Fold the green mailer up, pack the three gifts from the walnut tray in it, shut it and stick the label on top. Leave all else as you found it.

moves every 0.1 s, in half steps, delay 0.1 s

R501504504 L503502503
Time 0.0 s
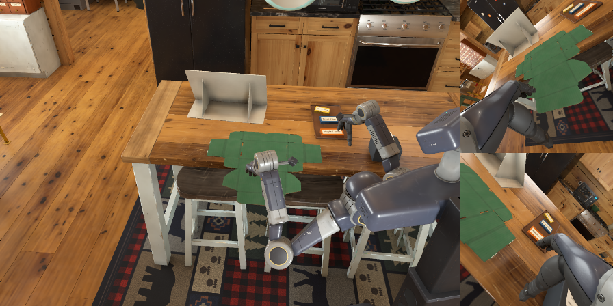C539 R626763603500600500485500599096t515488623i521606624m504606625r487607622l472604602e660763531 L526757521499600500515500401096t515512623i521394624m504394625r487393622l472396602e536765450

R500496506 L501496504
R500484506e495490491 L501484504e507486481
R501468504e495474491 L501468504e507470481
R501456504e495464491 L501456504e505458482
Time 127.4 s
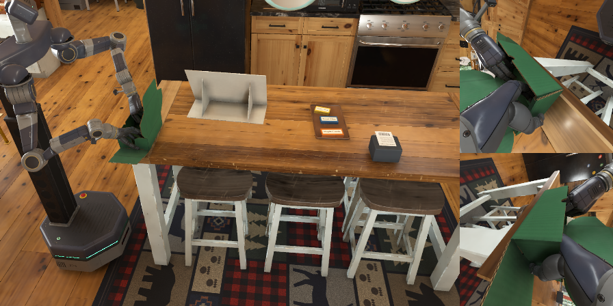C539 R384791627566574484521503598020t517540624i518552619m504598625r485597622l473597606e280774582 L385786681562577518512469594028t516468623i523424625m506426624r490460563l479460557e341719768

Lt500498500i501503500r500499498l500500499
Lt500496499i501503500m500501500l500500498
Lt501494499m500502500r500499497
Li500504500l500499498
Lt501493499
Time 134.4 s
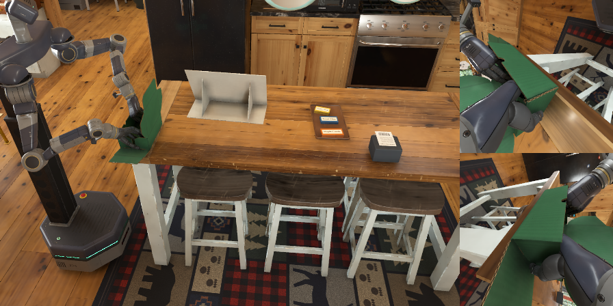C539 R384791627565574484520503598020t516540623i518552619m504598625r485597622l473597606e280774582 L385787682566573518512466593005t516462622i520441624m507442625r490457558l478459552e340720769

hold
hold
L502494506482496517500
L502488508464492533500e470486533
L504486507458492537500e460512534
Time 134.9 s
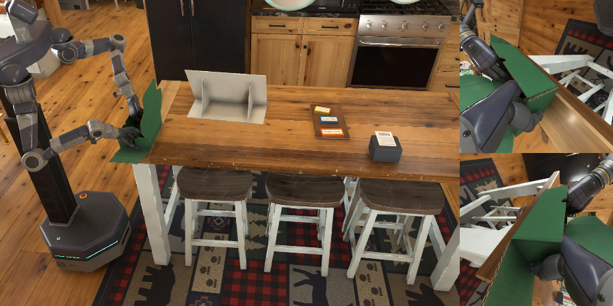C539 R384791627566574484520503598020t516540623i518552619m504598625r485597622l473597606e280774582 L385787682561578515513471595004t516462622i520442624m507443624r490456556l478459551e339718770

Rt505518493 L502486506460496536500t501466482i501513494m498518489r500501500l500499500e461530525
L503488503468498534500t501464481m498516490r500501500
Rt506518493 L502490501476500534500t501463479i500509495m498514490
L502490501483502536500t502462479i499505498
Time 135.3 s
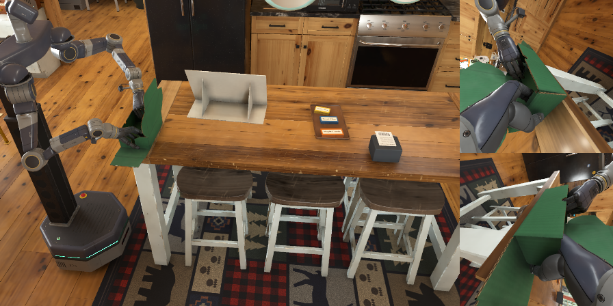C539 R384791627565574484521503598020t516540624i518552619m504598625r485597622l473597606e280774582 L385786683537593493514502599004t515467624i523448622m506448623r490456556l478458551e332724775

Rt507518492 L502492501486502539500t502461478m498513491
L502500501490504544500t503461478i499505498e524520473
L502506501491506548500t504461478
L504510499497502534500t506460478
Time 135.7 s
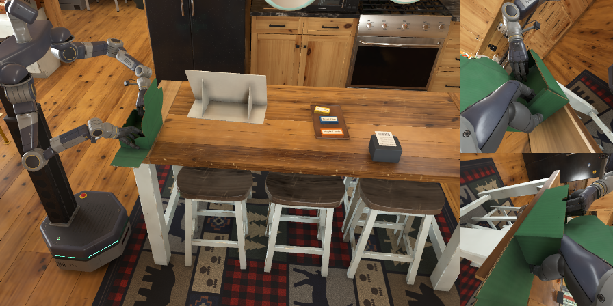C539 R384791627565574483521503598020t517540624i518552619m504598625r485597622l473597606e280774582 L384785683510598486516512598004t511468624i523448622m508449622r490456555l478458551e336727770

L504516499505498517500
L502516499507498509500t510459478i498509495m497511493
L501516498506498507500
L502512499
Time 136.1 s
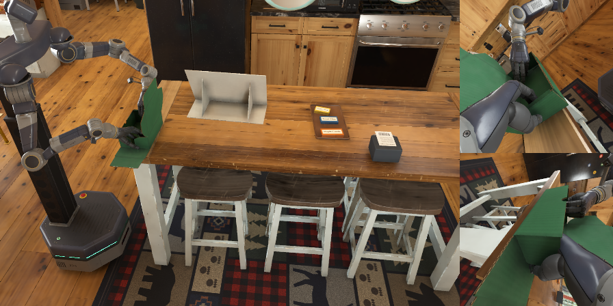C539 R383791627565574483521503598020t517540624i518552619m504598625r485597622l473597606e280774582 L384785683504599489516510598004t510468623i522449622m508449622r490456555l478458551e339725769

L502508499497498511500
hold
L502508499
Li499508496
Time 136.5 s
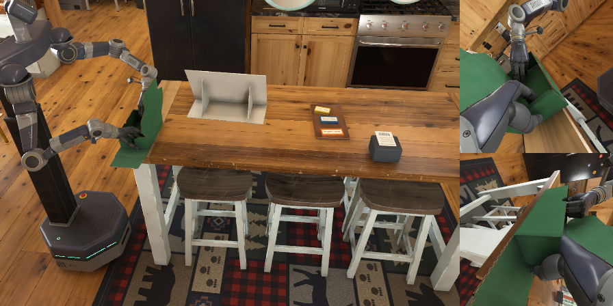C539 R384791627565574483521503598020t517540624i518552619m504598625r485597622l473597606e280774582 L384785683503599489516510598004t510468624i522449621m508449622r490456554l478458551e339726769

hold
Rt501499499i499505502
Rt501481499i499508500
Rt503483498i498512502
Rt503481498i497516504
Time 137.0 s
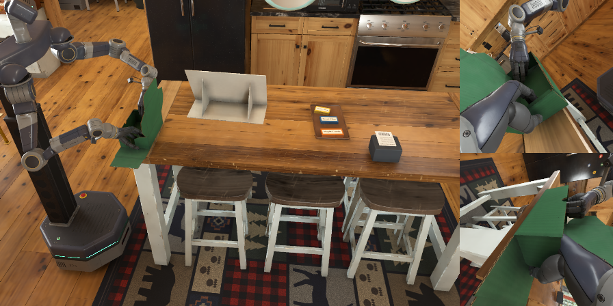C539 R383791627565574484521503598035t517529622i517559620m504598625r485597622l473597606e280774582 L384785683503599489516510598004t511468624i522449622m508449622r490456554l478458551e339726769

Rt503485498i497518504
Rt501486500i498516502
Rt499491501i498513499 Lt509460478
Rt497494501i498513499
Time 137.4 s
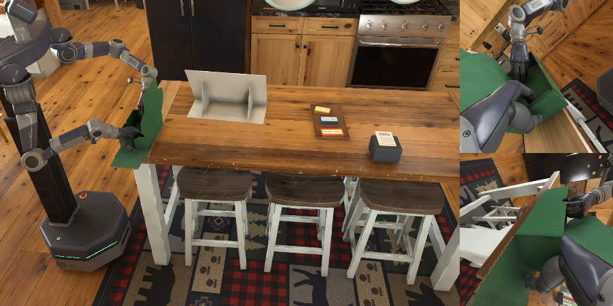C539 R383791627565574484520503598059t519514621i514578623m504598625r485597622l473597606e280774582 L384785683503599489516510598004t511468624i522449622m508449622r490456554l478458551e339726769

R499504498500500500500t496495500i499513498
Rt494495499
Rt494496499
Rt499497499 Lt508460478m497512492
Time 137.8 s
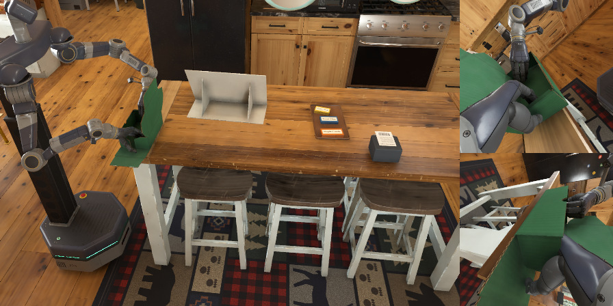C539 R383791627565574484520503598073t512507621i513590622m503600625r485597622l473597606e280774582 L384785683503599489516510598004t511468623i522449622m508449622r490456554l478458551e339726769

Rt503498500
hold
Rt503497500
R498498501t502496500
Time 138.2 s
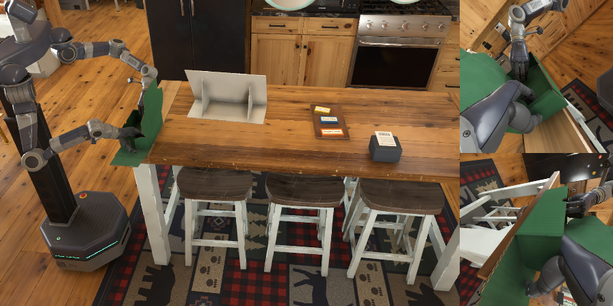C539 R383791627565574484520503598075t514505621i513591622m503600625r485597622l473597606e280774582 L384785683503599489516510598004t510468623i522449622m506449622r490456555l478458551e339726769

R488484503t500495499
R480468503
R478456504t499497499 Lt508461479
R481446505i501503501
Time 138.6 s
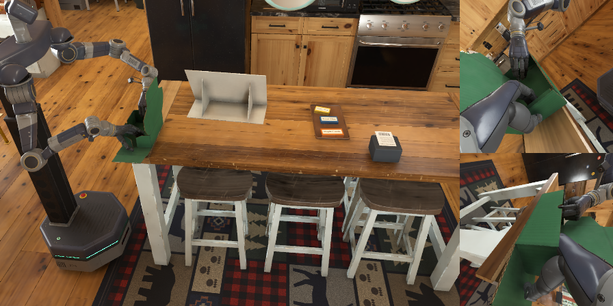C539 R380785627565574484520503598080t514500620i513591622m503600625r485597622l473597606e279774582 L385785683502599489515511598004t510467623i522447622m505448622r490457554l478458551e339726769

R485432506i504501503
R487422506i506500503
R487420504i505501502
R487426497502502506500i503501501 Lt507462480i499510495
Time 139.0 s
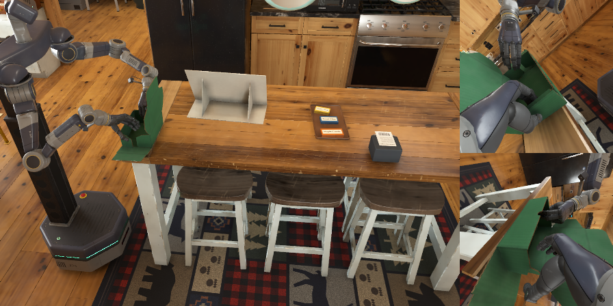C539 R377769628565574484520503598081t514499620i519592625m504599625r485597622l473597606e287770576 L385785683502599488515511598004t511467623i522447622m505448622r490457554l478458551e338726769

R487438485511506524500i502501501 Lt507458478i498515494m499518490
R487450468521512544500
R488458449530518564500
R490462434535520573500e553436458 Lt507456477i495512494
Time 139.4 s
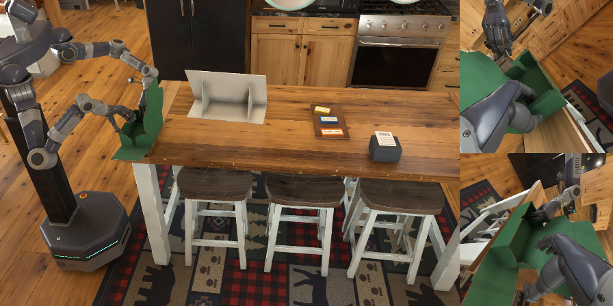C539 R373758622538592491529497596082t514499620i521593626m504599625r485597622l473597606e300759567 L385785683501599488515511598003t510468624i525449623m506450623r490457554l478458551e339726768

R490470426533516566500e532448464
R488484420524510549500e507468473
R486502413514500527500 Li498514493
R487520402507492509500
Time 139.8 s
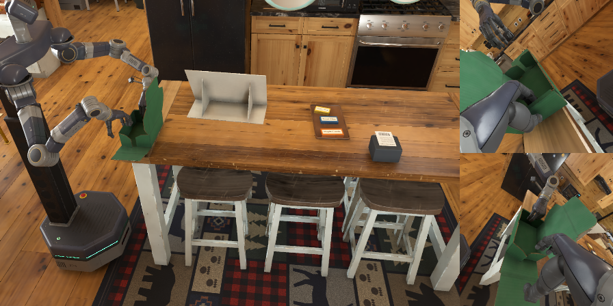C539 R370755608503600507538492592082t514499620i521593626m504599625r485597622l473597606e304752562 L385785683501599489515511598003t510467624i521448623m506449623r490457554l478458551e339726769

R490538389504484501500e467494480
R492550380504478499500e468478467
R494562381503476497500e476470467
R496568395503478497500e484468473
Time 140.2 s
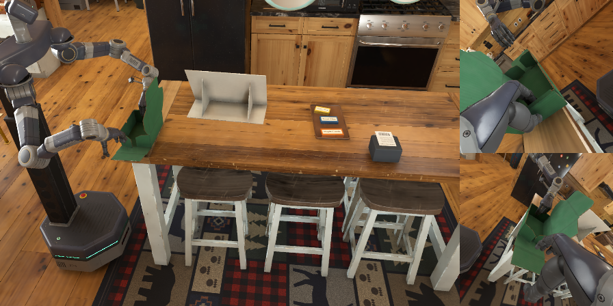C539 R368765580501599512523488597082t514499620i521593626m504599625r485597622l473597606e296748555 L385785683500599489515511598003t510467624i519449623m506449623r490457555l478458551e339726768

R496572424503482497500e494480485
R497576453503488497500 Lt506457477
R498580480503494497500
R499586498506498498500
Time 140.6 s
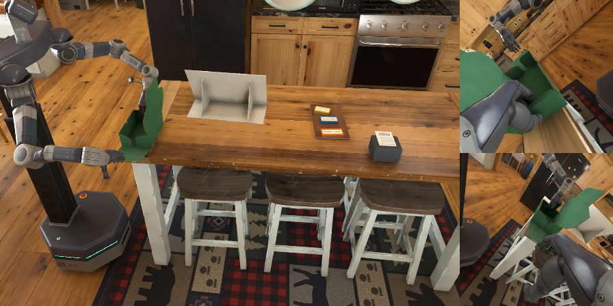C539 R367782569502599516514484598082t514499620i521593626m504599625r485597622l473597606e295747555 L385785683500599489515511598003t510467624i519449623m506449623r490457554l478458551e339726768

R500596508508500500500
R501590512508502498500
R500552508
hold
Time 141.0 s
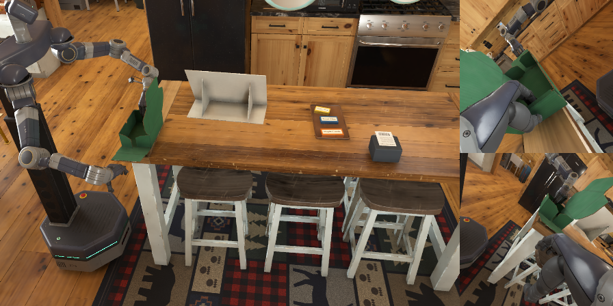C539 R368799570503598522514478597082t514499620i521593626m504599625r485597622l473597606e296753559 L385785683500599489515511598003t510467624i519449623m506449623r490457554l478458551e339726768

hold
Lt505457477
hold
hold
R499496502e500494494
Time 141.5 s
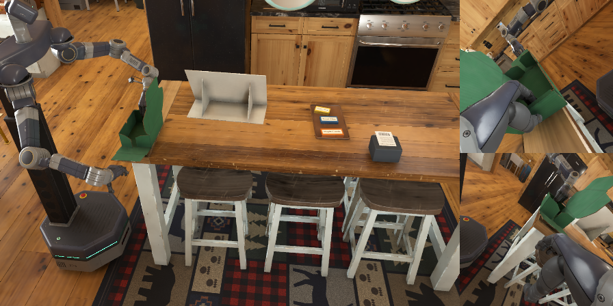C539 R368799570503598521514479597082t514499620i521593626m504599625r485597622l473597606e296753559 L385785683500599489515511598003t510467624i519449623m506449623r490457554l478458551e339726768

hold
R499498502
hold
Lt504457477
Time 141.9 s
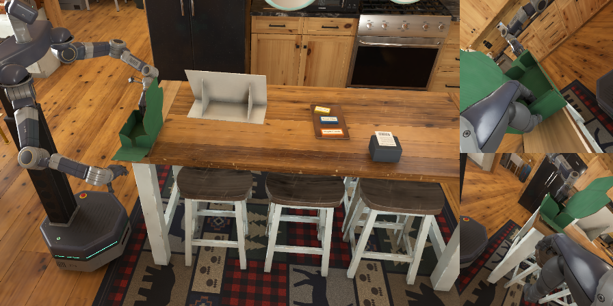C539 R368799571503598521514479597082t514499620i521593626m504599625r485597622l473597606e295753559 L385785683500599489515511598003t510467624i519449623m506449623r490457554l478458551e339726768

hold
Rt500499501i501502500m500501500r500497500
Rt501495503i502507500m501503500r501483497l500492503
Rt501493504i502510499m502505500r503456481l503468501
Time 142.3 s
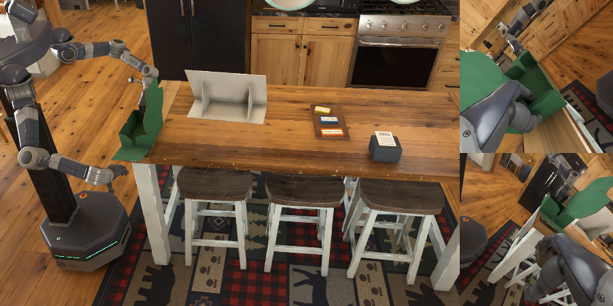C539 R368799571503598521514479597082t514499620i521594626m504599625r485596622l473597606e295753559 L385785683500599489515511598003t509467624i519449623m506449623r490457554l478458551e339726768

Rt501492503i502510499m502506500r504449457l507445480
Rt501495501m502505500r504464454l506453456
Rt501496500m501503500r502487468l503478454
Rl501497475 Lt503457477
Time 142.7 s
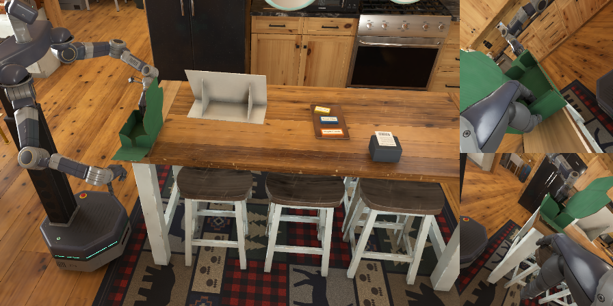C539 R368799571503598521514479597096t515490624i523605624m506605626r489542583l479541588e295753559 L385785683500599489515511598003t509467624i519449623m506449623r490457554l478458551e339726768

Rl500501491
Rt501507501i498495501m497492500r500500499
Rt503520502
Rt504533503i498495501m498494500
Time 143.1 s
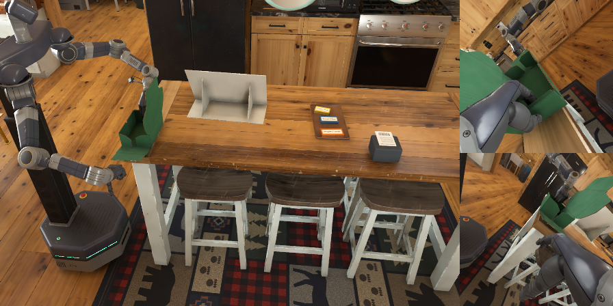C539 R368799571503598521514479597095t516492624i522603625m505602626r490540570l479539561e295753559 L385785683500599489515511598003t509467624i519449623m506449623r490457554l478458551e339726768

Rt504538500i499497500
Rt503528499
hold
hold
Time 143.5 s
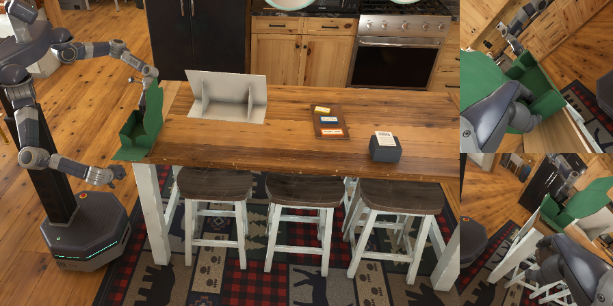C539 R368799571503598521514479597052t521531625i521599625m504599626r490540570l479539561e295753559 L385785683500599489515511598003t509467624i519449623m506449623r490457554l478458551e339726768

hold
Lt502457478m498518489
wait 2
R508450498490496501500
R515404496481494499500
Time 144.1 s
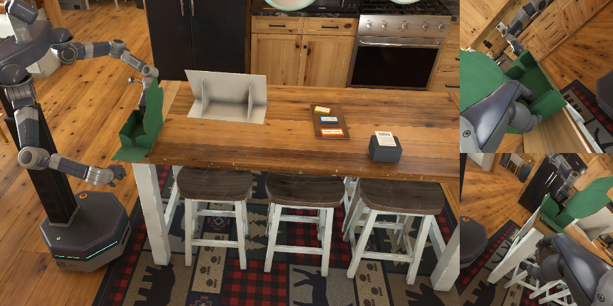C539 R368795570503598518513481597049t521534625i521599625m504599626r490540570l479539561e296751558 L385785683500599489514511598003t509468624i519449622m506449623r490457555l478458551e339726768

R518402499479496498500
R517424508483498499500e517462481 L498508501498500501500
R516444527486498502500
R514460550488498501500
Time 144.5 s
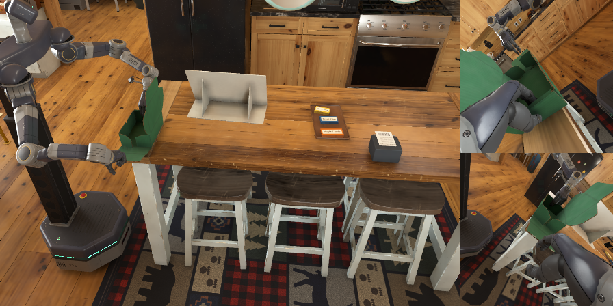C539 R372777572503600505510495599049t521534625i521599625m504599626r490540570l479539561e299744554 L385785683500599488514511598003t509467624i519449623m506449623r490456555l478458551e339726769

R508474575490500501500
R500484591
R489498601498500501500e502524516
R479510603e495530518
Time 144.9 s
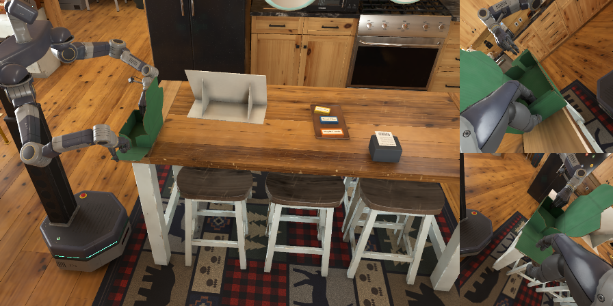C539 R373774587502600500510500599049t521534625i521599625m504599626r490540570l479539561e301745556 L385785683500599488514511598003t509467624i519449623m506449623r490456555l478458551e339726769

R474516601502500499500e494534522
R480518593504500499500e499532525
R505516578e519516524
R528510565e537500521
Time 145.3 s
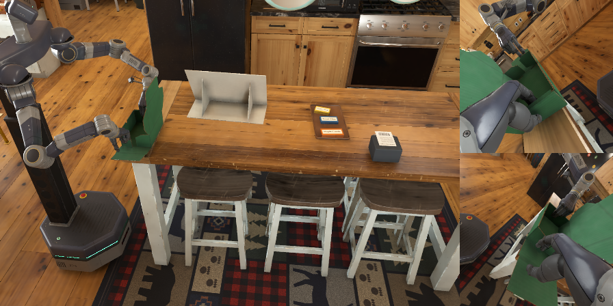C539 R370777610503600501510499599049t521534625i521599625m504599626r490540570l479539561e301753561 L385785683500599488514512598003t508467624i519449623m506449623r490456555l478458551e339726769

R523506568e539498520 L498508499
R506504575
R484504569m500500499
R471502552i500501500
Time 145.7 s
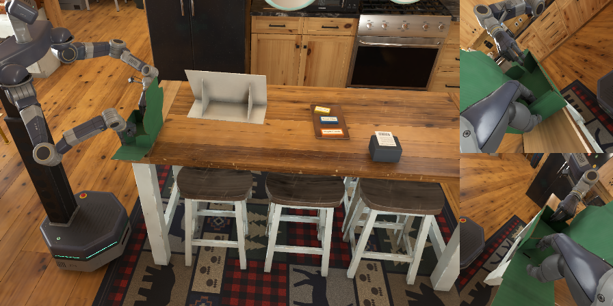C539 R372779623502600501510499599049t521534625i521598625m504598626r490540570l479539561e307753565 L385785683501599488514512598003t509467624i519449623m506449623r490456555l478458551e338726769

R473500530
R485500513i501501501
Ri501500501m500500501
R499500498
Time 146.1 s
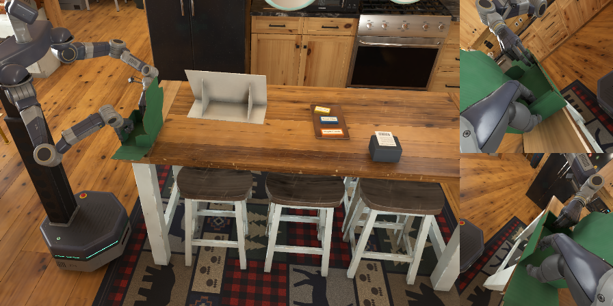C539 R368779629503600501510499599049t521534625i521599626m504598625r490540570l479539561e306755567 L385785683501599488514512598003t508467624i519449623m506449623r490456555l478458551e338726769

R512494484i501499500
R526486466i501503499
R526472445i500507497
R518460429i500508496
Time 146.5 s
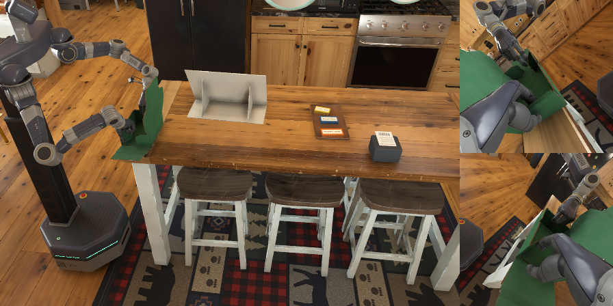C539 R372776622503600501510499599051t521534625i522601625m504598626r490540570l479539561e308752565 L385785683500599488514512598003t508467624i519449623m506449623r490456555l478458551e338726769

R510450416i499500499e497464468
R504448410502500499500i499496501e495460466
R502454404i500494502e491466469
R499466399502500501500e488472472
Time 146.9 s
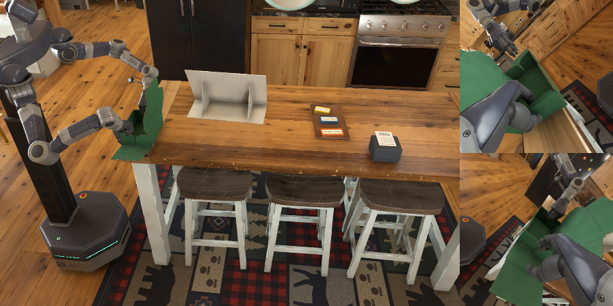C539 R374766606503600502510498599051t521534625i521601624m504598626r490540570l479539561e307747560 L385785683501599488514512598003t508467624i519449623m506449623r490456555l478458551e338726769

R494488388504500501500i500498501e478480475
R489510378506500500500e473486478 Lt502457477m498518488
R488526389508500500500e477492486
R489538414510500499500e485498492
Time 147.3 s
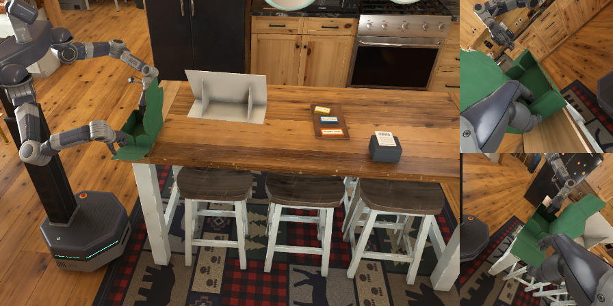C539 R372766578503600508510492599049t521534625i521599625m504598626r490540570l479539561e301742553 L385785683500599488514511598003t508467624i519449623m506449623r490456555l478458551e338726769

R494552450508500500500
R499566482506500498500
R501584498508498498500
R502592499508498500500
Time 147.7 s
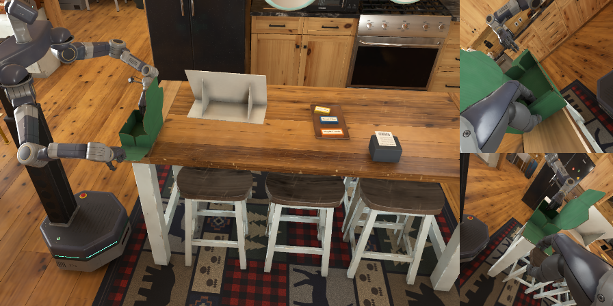C539 R372781572504599515510485598049t521534625i521598625m504598626r490540570l479539561e299746555 L385785683500599488514511598003t508467624i519449623m506449623r490456555l478458551e338726769

R500562500
hold
R498500501
hold
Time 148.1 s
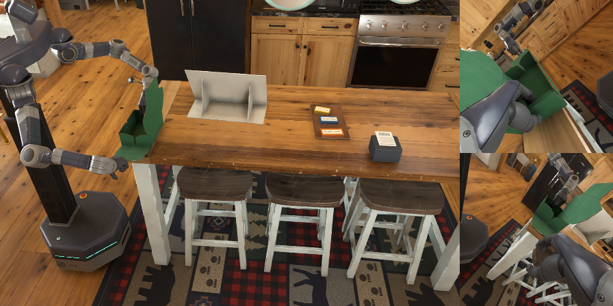C539 R372789571504599517509483598049t521534625i521598625m504598626r490540570l479539561e299749557 L385785683500599488514511598003t508467624i519449623m506449623r490456555l478458551e338726769

R501502504502502499500 Lm498519487
R503518520510502499500
R502534539518500497500
R503528547522500498500
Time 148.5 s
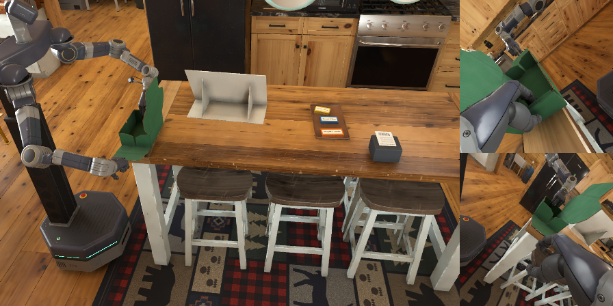C539 R372791574504598522510478597049t521534625i521598625m504598626r490540570l479539561e299750558 L385785683501599488514511598003t508467624i519449622m506449623r490456555l478458551e338726769

R503508549522500498500m500501499e502516514
R502466553518498497500m500502499
R502426551518500497500
R502422553522500498500
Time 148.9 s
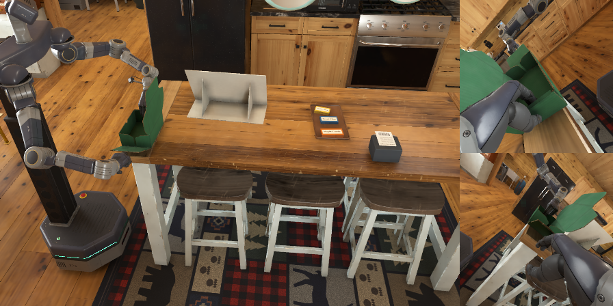C539 R373786587506592538509461592049t521534625i521598625m504599625r490540570l479539561e299755562 L385785683501599488514511598003t508468624i519449622m506450623r490456555l478458551e338726769

R503440557528500496500m500500501
R507454569540498495500m500499501
R508464581548498495500e506528536
R507480579543498496500m501499500e504528536
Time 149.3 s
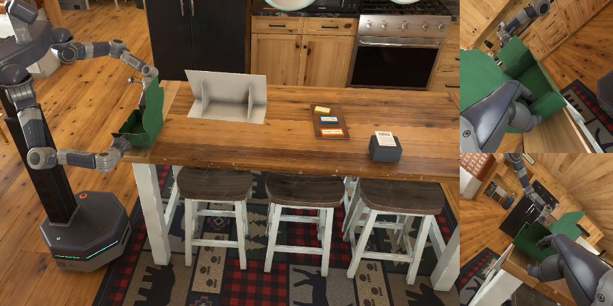C539 R375775600508581558507441580049t521534625i521598625m504598626r490540570l479539561e299758566 L385785683501599488514512598003t508468624i519449622m506450622r490456555l478458551e338726769

R506492567531500498500m501501499e503524532
R505498557522500496500m501502499
R504500553513500496500m500501499
R504500553i501503499
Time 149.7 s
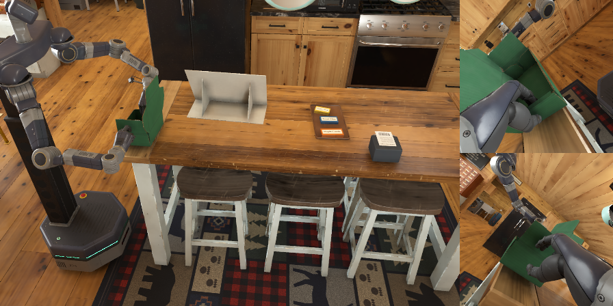C539 R376773616510566575505425566048t521534625i521597626m505598625r490540570l479539561e300764574 L385785683501599488514512598003t507468624i519449622m506450622r490456555l478458551e338726769

R504500553496500501500i501504499m499500500
R504500551484500502500i501505499
R503504547476500503500i500502500m499504502
R502504529480502502500i500498500m499506501
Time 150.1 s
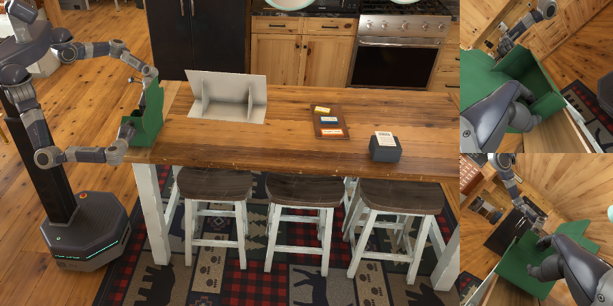C539 R377773626509572569506431572051t521534625i522602625m504598625r490540570l479539561e300766576 L385785683501599488514511598003t507468624i519450622m506450622r490456555l478458551e338726769

R501504510m499505501
R501502502498500501500i499498500m499503501
Rm500499501
R499500502496500501500t494497500i502494501m503497500r500500496l500500499
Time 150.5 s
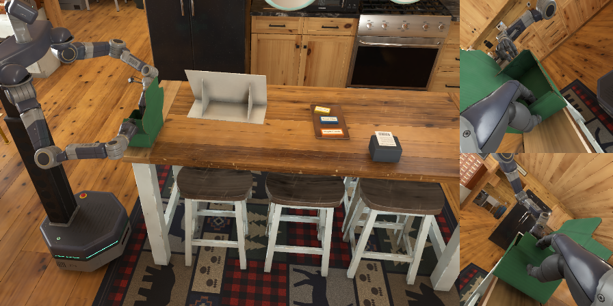C539 R378773628509575566506433574052t521534625i521599625m503603626r490540570l479539561e300766576 L385785683501599489514511598003t507468624i519450622m506450622r490456555l478458551e338726769

R498500509475500507500i503486501m503491499e509482479
R499500517451502511500m503490499
R499502517446502509500t498497500i501489500m501489500
R498504515449502504500t499497500i500489500m500488500
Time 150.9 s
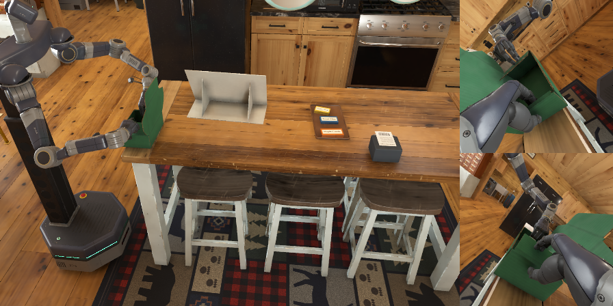C539 R377774629505590543511457590046t516529625i524588626m506593625r490540566l478539560e304761571 L385785683501599489514511598003t507468624i519450622m506450622r490456556l478458551e339726769

R499508511454504498500i500489500m500488500
R500512506457504495500i500489500m500488500
R499514504459502488500i500488500m500488500e515478486
R499516504464502481500t500501499i500500499m500499500e504484486
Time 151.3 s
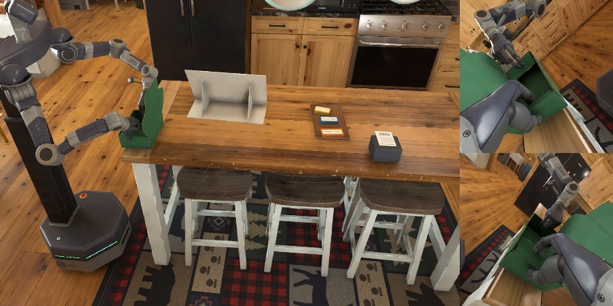C539 R377777630509599511512488599037t515527625i524579626m506579626r490540566l478539560e308755568 L385785683501599489515510598003t508468624i519450622m506450623r490456556l478458551e339725768

R499520502463502471500t501516495i499494499m500496498r500501498l501501498
R497522503463500463500t502518494i499495499m500497498r500500497
R495520505462496459500t501510497i499495499m500497499r500500497l501500497
R496522509464494460500i499495499r500500497l500500498
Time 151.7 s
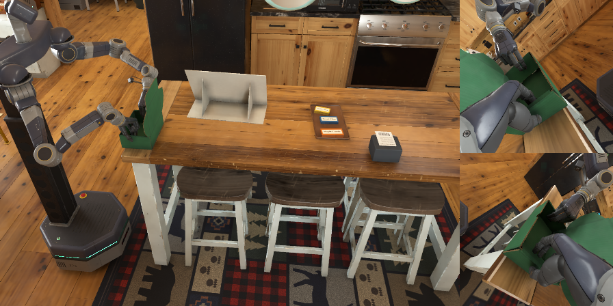C539 R378780629534593484512513598026t515534622i524576625m506575624r490540564l479539558e305756567 L385785683502599489515510598003t508468624i519449622m506450623r490456556l478458551e339725768

R498522509470494467500t501508499m500499500r500500497l500500498
R500520508476494473500t501510498i500497500m500498500r500500497l500500498
R500520506480492479500t501512497i500497501m500497500r500500497l501501498
R498518507483492484500t501509498i501498501m500499500l501501498
